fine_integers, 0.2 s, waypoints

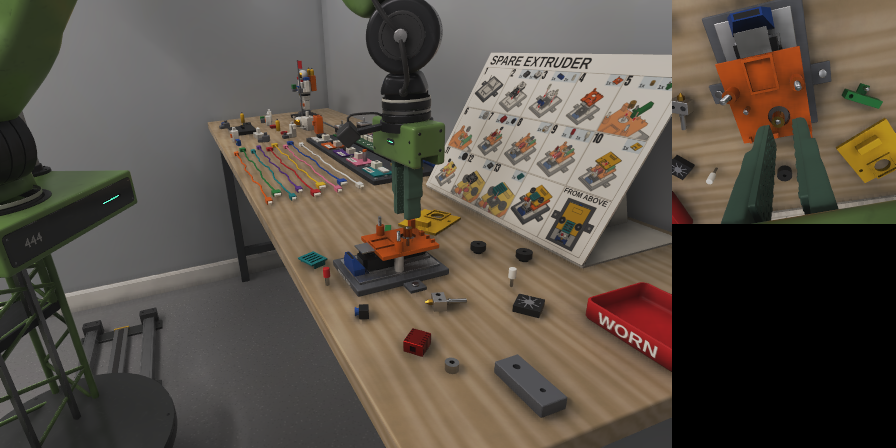R 812 -37 71, 0 0 -100, -56 83 0, 17. Base. Camera 846 -644 317, -21 90 -38, 98 20 -7
81222,-3733,7134,-9198,30021,4,1730,0,0,0

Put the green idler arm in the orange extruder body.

80396,-1562,7751,-12519,28790,5,2232,-3,-3,-2
